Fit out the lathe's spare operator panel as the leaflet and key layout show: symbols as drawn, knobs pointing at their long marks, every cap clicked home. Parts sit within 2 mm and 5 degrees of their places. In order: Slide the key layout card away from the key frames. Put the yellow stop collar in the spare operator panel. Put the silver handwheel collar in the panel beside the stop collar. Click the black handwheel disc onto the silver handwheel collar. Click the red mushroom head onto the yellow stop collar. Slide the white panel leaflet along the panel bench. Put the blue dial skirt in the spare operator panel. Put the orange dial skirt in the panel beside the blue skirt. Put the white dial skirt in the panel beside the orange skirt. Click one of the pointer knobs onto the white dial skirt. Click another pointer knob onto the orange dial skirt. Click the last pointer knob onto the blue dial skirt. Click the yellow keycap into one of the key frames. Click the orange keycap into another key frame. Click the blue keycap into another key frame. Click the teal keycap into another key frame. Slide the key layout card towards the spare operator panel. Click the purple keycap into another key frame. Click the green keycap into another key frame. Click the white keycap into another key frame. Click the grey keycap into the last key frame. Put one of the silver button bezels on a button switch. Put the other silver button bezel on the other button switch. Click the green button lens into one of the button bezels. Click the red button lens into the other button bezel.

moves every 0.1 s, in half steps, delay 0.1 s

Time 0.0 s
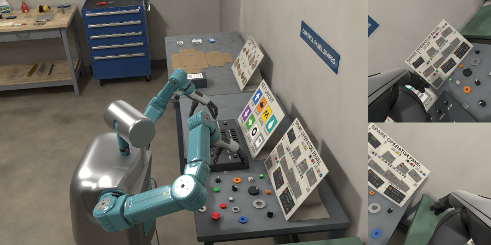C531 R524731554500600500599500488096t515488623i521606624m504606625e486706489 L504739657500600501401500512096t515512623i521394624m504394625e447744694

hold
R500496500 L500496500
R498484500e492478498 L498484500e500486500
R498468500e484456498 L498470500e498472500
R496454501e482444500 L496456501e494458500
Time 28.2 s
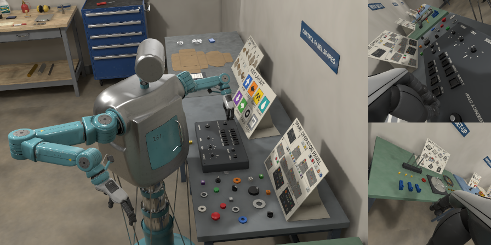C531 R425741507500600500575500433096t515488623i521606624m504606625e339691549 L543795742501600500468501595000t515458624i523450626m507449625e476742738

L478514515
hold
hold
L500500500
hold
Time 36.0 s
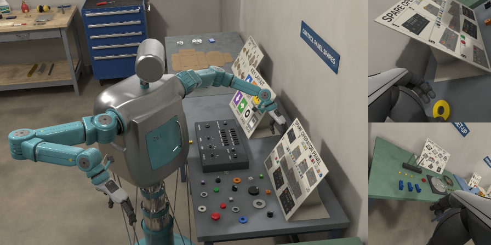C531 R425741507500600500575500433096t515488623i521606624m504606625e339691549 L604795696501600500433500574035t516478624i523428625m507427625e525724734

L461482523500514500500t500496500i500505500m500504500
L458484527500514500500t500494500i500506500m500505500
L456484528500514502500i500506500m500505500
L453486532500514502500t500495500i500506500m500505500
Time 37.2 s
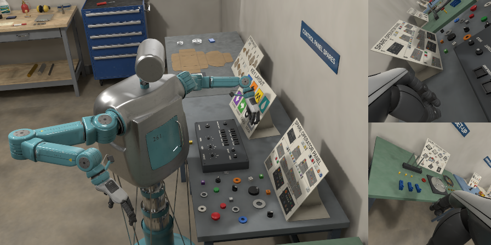C531 R425741507500600500575500433096t515488623i521606624m504606625e339691549 L573788717500600500459500591000t515462625i524448626m507445626e495735741

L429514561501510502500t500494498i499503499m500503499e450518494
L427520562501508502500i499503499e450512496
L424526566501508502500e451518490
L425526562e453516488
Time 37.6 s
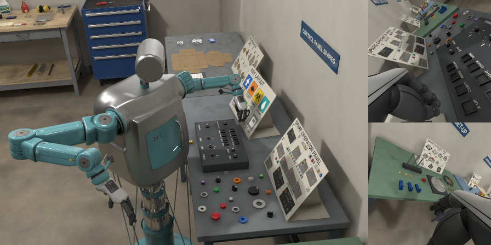C531 R425741507500600500575500433096t515488623i521606624m504606625e339691549 L558790730500600500466500594000t515458624i524450626m507448625e484739740

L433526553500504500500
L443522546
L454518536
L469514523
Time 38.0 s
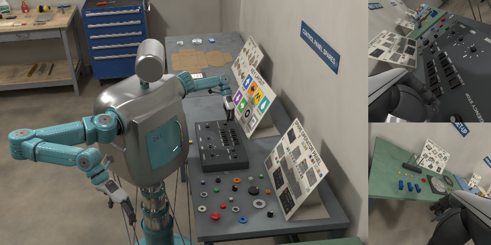C531 R425741507500600500575500433096t515488623i521606624m504606625e339691549 L544796741501600500469500595000t515458624i524450626m507448625e475741738

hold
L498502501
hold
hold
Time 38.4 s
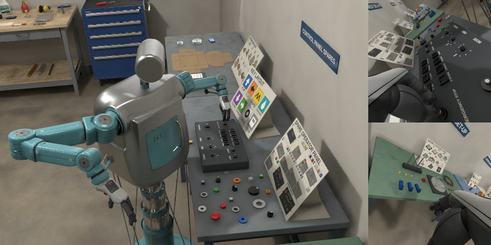C531 R425741507500600500575500433096t515488623i521606624m504606625e339691549 L540797744500600500469500595000t515458624i524450626m507448625e473741738

L500478500t500499499i500499500m500498500
L505454497500500502500t500513501i503483503m500486501e501494502
L525440490500496502500t500525501i501474501m500477501e516502502
L550438481500492500500t500531500i500471499m499476500e532502504
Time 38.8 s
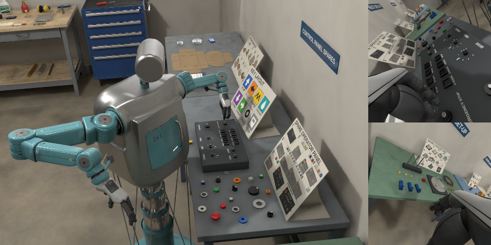C531 R425741507500600500575500433096t515488623i521606624m504606625e339691549 L540791744499600500469500595009t515464625i525440627m507440626e473740739

L571438472500490500500m500480499e545492509
L585438463500488500500i499489498m500488499
L593444457498486500500
L596452454498484500500
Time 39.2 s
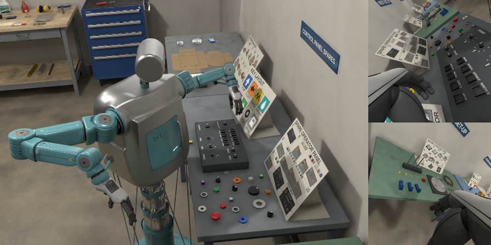C531 R425741507500600500575500433096t515488623i521606624m504606625e339691548 L556778738499600501461499592059t515490624i524416625m507416625e482739740

L597460450500482500500
L598470446500480498500
L599480440500478498500
L598492438500474500500
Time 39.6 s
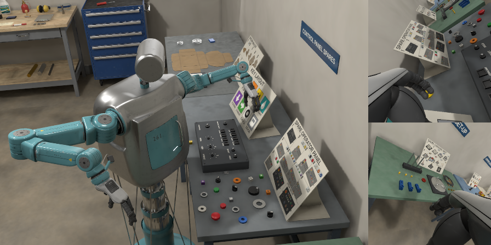C531 R425741507500600500575500433096t515488623i521606624m504606625e339691548 L576771727499600500449499586061t515491624i524415625m507415625e497736740

L594508435500470500500e559488488
L589522431500466498500e553492486
L583538430500462498500e548498483
L577550431499460498500e545502478
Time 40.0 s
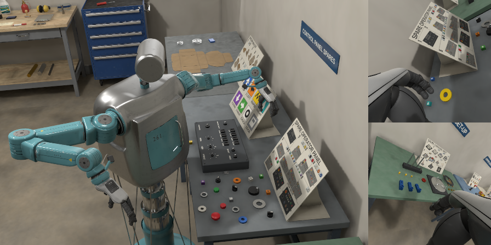C531 R425741507500600500575500433096t515488623i521606624m504606625e339691548 L595773713498600501431499573061t515491624i524415625m507415625e510734738

L566564432499460498500
L557576436500460498500
L547586442500460498500
L540592446500462498500
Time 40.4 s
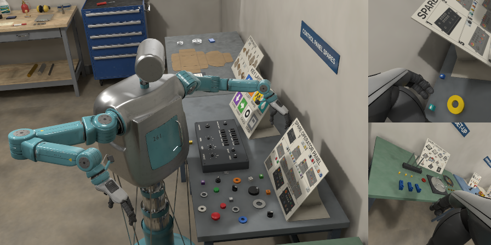C531 R425741507500600500575500433096t515488623i521606624m504606625e339691548 L609786699498600500413498550061t515491624i524415625m507415625e520734733

L529590458500464498500
L520584468500470498500
L512574478499476498500
L503560486499482498500
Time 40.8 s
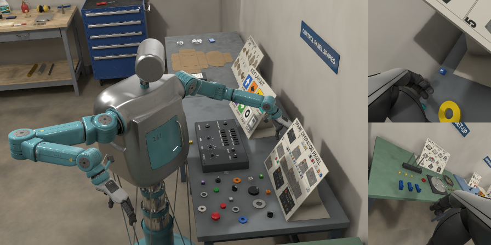C531 R425741507500600500575500433096t515488623i521606624m504606625e339691548 L615804692499600500404499528061t515491624i524415625m507415625e526741724

L500536494
hold
hold
hold
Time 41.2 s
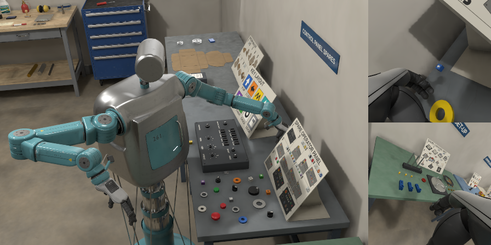C531 R425741507500600500575500433096t515488623i521606624m504606625e339691548 L616810690500600500402500522061t515491624i524415625m507415625e526746720

hold
L503512505502498500500
L506524508502498499500
L505528505
L501526502
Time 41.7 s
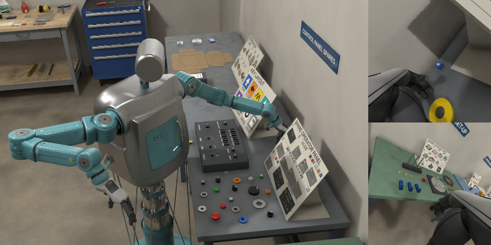C531 R425741507500600500575500433096t515488623i521606624m504606625e339691548 L616812691500600501402500521061t515491624i524415625m507415625e526747719

L500524500
L500522500
L500514500
hold
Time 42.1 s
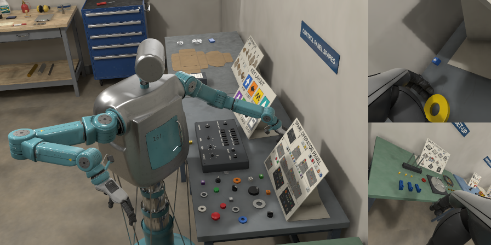C531 R425741507500600500575500433096t515488623i521606624m504606625e339691548 L617817692500600500402500521061t515491624i524415625m507416625e526749716

hold
Lm500499501
hold
Lt500493500i500506500m500504500
L498506501t500494500m500505500
L498504501i500506500
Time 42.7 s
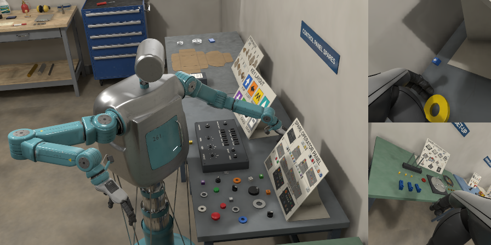C531 R425741507500600500575500433096t515488623i521606624m504606625e339691548 L617817691501600501402501521060t515492624i524416625m506416625e526749716

Lt500494500i500505500m500505500
Lt500495500i500505500m500505500
Lt501500500i500505500
Lt501497500i499500500m500500501
Lt501494500i499501500m500501500
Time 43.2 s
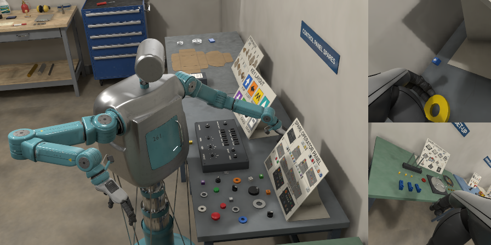C531 R425741507500600500575500433096t515488623i521606624m504606625e339691548 L617817692500600501402500521050t515489624i524423625m506423625e526749716

Lt500493500
Lt500493500i500502500
Li500503500m500502500
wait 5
L500502500
L500500500
L500496500
L500492500
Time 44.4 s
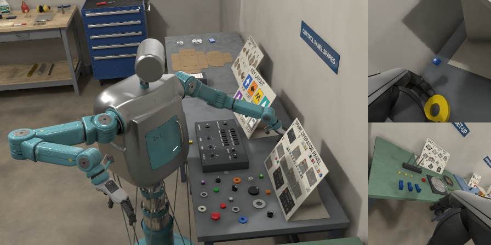C531 R425741507500600500575500433096t515488623i521606624m504606625e339691548 L617817692500600501402500521050t515487624i524423625m506422625e526749716

L500488500
L500486500
L500484500
L500484500
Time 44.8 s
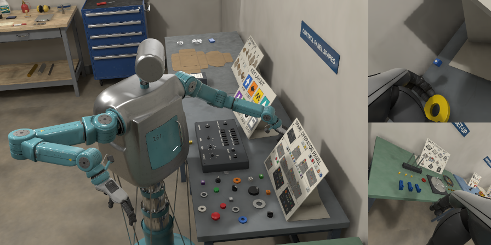C531 R425741507500600500575500433096t515488623i521606624m504606625e339691548 L616815692500600501402500521050t515487624i524423625m507422626e526748717

L500490500
L500496500
hold
hold
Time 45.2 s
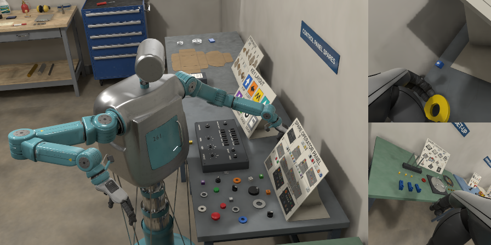C531 R425741507500600500575500433096t515488623i521606624m504606625e339691548 L616813692500600501402500521050t515487624i524423625m507422626e526747718

hold
L486492505500510500500
L474486512500518500500
L465480516500520500500
L461480515500518502500
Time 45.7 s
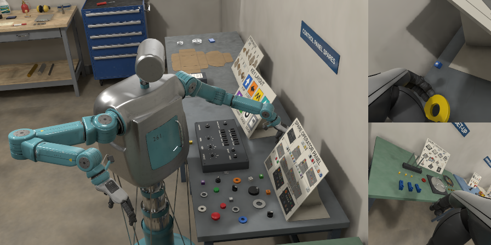C531 R425741507500600500575500433096t515488623i521606624m504606625e339691548 L614811693500600501404500527050t515487624i524423625m507422626e524745722

L461478517500516500500
L461480517500514500500
L461480517500514502500
L460480519500514502500
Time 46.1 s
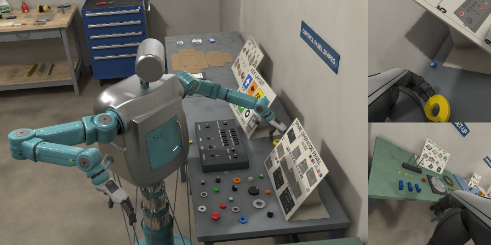C531 R425741507500600500575500433096t515488623i521606624m504606625e339691548 L606807696501600501408500539050t515487624i524423625m507422626e518740730

L460480519500514500500
L460482521500514500500
L460482521500514502500
L460482521500514502500
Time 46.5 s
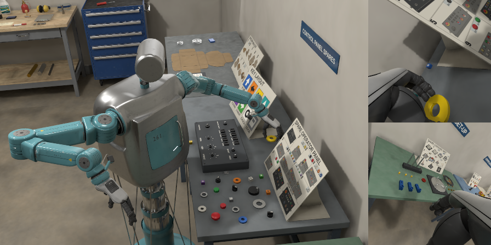C531 R425741507500600500575500433096t515488623i521606624m504606625e339691549 L597803700501600501412500548050t515487624i524423626m507422626e511737736

L457482522500514500500
L455482524500514500500
L454482526500516502500
L454482528500516502500e454504509
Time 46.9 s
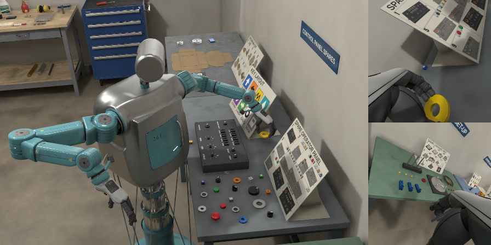C531 R425741507500600500575500433096t515488623i521606624m504606625e339691549 L588799704501600500418500557050t515487624i524423625m507422626e503734740

L453484530500516500500e450514504
L451486531500516500500t499494500m500503499e449522498
L449486533500518502500e452520494
L448488535500518502500e455522491
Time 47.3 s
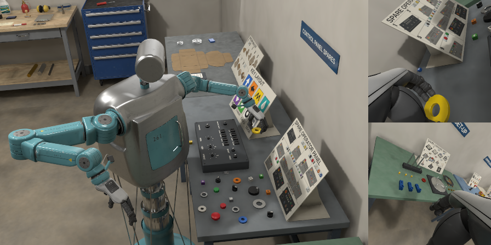C531 R425741507500600500575500433096t515488623i521606624m504606625e339691549 L578795710501600500425500566050t515487625i524423625m507422626e492737741

L448490536500520500500e457520491
L447492540500520500500e460510494
L446494544501520502500e465512491
L445496546501520502500e469510492
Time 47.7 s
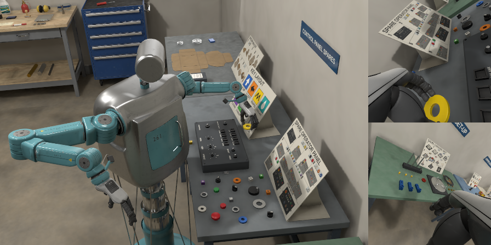C531 R425741507500600500575500433096t515488623i521606624m504606625e339691549 L567793718501600500435501576049t514487625i524423626m507422625e483740739

L445500546500520502500
L446504551500522500500e474502496
L443508554500522500500e480510491
L443512554500522502500
